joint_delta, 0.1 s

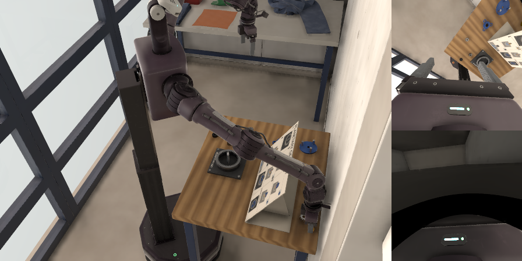R joints 64 51 -105 35 -51 15 118, 495 -580 39, 7 -5 -100, -57 -82 0, 49. L joints 144 27 -129 98 -75 45 151, 485 162 480, 0 0 -100, 0 -100 0, 110. Torso joints 914. Base. Camera -102 -1323 1428, 14 72 -68, 96 -26 -7

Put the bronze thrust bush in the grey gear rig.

R490489499484507506500500 L500500500499500500499500 B500500500
